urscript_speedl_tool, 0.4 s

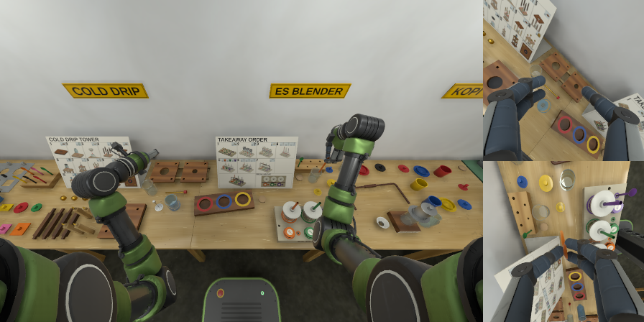R 368 581 476, 1 100 -1, 1 -1 -100, 0, tips 0 -7 145, 12 11 147, -12 10 146. L -365 531 415, -25 74 63, 77 -25 59, 55, tips 0 37 145, 12 -35 147, -12 -35 147. Base. Head 0 52. Camera 896, 0 79 62, 100 0 0

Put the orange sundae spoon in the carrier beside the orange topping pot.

speedl(in_tool([-0.118, 0.248, 0.056, -0.02, -0.02, 0.02]), a=5) # right
rq_move(255) # right
set_thumb([0.000, 0.000, 0.000]) # right
set_index([0.000, 0.000, 0.000]) # right
set_middle([0.000, 0.000, 0.000]) # right
speedl(in_tool([0.000, -0.001, 0.000, 0.00, 0.00, 0.00]), a=5) # left
rq_move(143) # left
set_thumb([0.000, 0.000, 0.000]) # left
set_index([0.000, 0.000, 0.000]) # left
set_middle([0.000, 0.000, 0.000]) # left
set_base([0.000, 0.000, 0.000])
set_head([0.00, 0.00])
